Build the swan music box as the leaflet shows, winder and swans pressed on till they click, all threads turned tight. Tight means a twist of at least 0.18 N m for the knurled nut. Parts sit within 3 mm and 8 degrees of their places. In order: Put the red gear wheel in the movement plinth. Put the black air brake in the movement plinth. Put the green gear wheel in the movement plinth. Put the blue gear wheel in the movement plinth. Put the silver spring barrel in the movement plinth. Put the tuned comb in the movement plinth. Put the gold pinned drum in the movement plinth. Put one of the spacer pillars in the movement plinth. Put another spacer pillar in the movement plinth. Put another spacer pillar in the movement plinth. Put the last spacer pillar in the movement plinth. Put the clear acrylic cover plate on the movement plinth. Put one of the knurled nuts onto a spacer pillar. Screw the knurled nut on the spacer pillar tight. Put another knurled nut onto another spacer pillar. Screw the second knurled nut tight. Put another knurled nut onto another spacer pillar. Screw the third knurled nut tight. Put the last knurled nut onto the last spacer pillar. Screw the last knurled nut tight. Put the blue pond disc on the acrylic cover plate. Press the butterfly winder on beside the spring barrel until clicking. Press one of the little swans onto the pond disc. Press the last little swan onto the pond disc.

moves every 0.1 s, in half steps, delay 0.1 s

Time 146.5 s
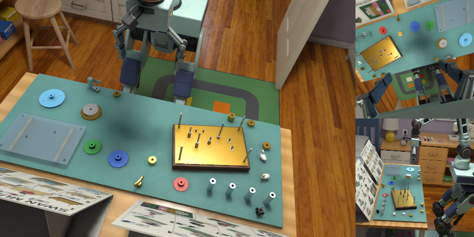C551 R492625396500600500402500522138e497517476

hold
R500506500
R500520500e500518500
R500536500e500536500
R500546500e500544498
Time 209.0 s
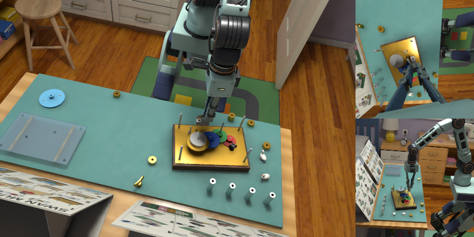C551 R537659382500600501500499600013e540535452

R499518502
R498508500
hold
R500500500
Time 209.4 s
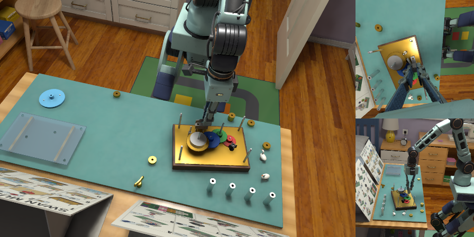C551 R537662382500600500499500600013e541536450

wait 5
R500502500500502502500
R500502498
R501504498499502502500
R500504498
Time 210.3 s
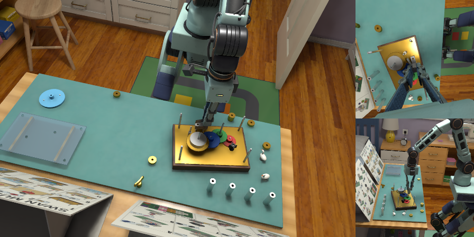C551 R537663382499600500500500600013e541536449

R500504500
R500506500500500502500
R502508500
R502510500
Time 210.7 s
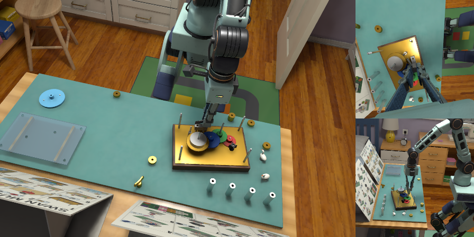C551 R537664382498600500501500600013e541537449

R500514500
R498518500
R500514500
R500506500
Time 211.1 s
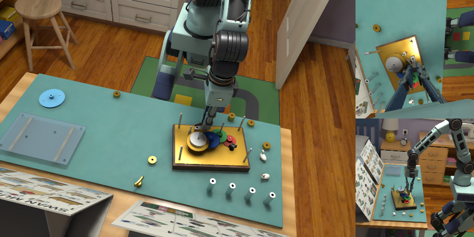C551 R537667382498600500501500600013e542538447

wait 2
R500500500
hold
R500500500500500500510
R500500500500500500507
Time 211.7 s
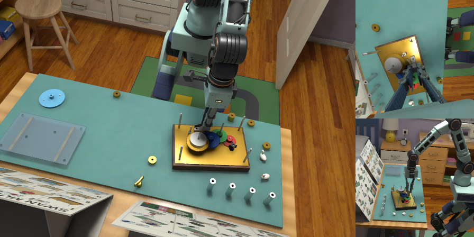C551 R537668382498600500501500600013e542538446

hold
hold
R500496500
R500478500
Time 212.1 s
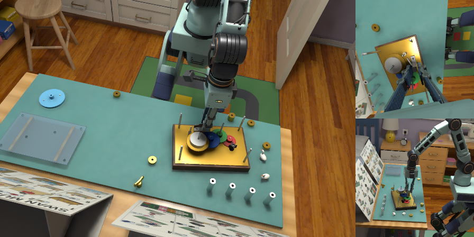C551 R537668382498600500501500600020e542538446

R500458500
R502440500
R507434502500500500516
R525448519
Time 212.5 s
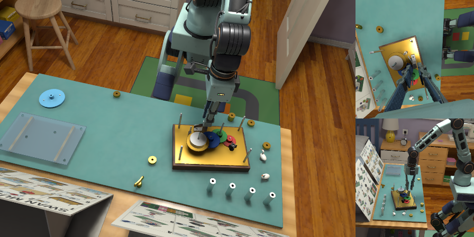C551 R537660382498600500501500600020e541535451

R548470536
R569496549501500498500
R582518559
R577536556
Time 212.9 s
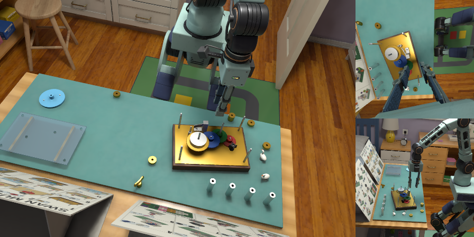C551 R547653389499600500501500600036e543532461

R567544550
R550554535
R530558524
R515548511501500498500
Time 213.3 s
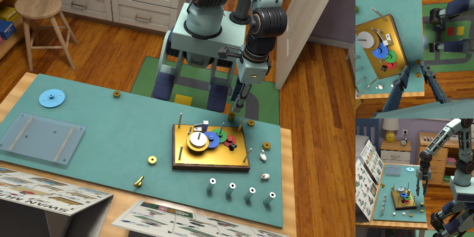C551 R562662399498600500501500600036e546532461

R507532504
R500518502
R500508500
hold
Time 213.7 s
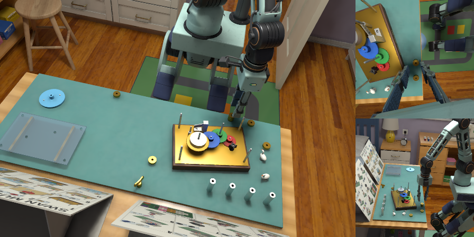C551 R564670401499600501501499600036e548534456

hold
R500500500
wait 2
R497518505
R496534507
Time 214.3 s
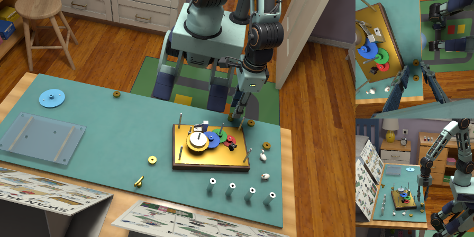C551 R564670401500600500501500600036e548534456

R495536505
R497528503498500500500
R499518502
R502508500
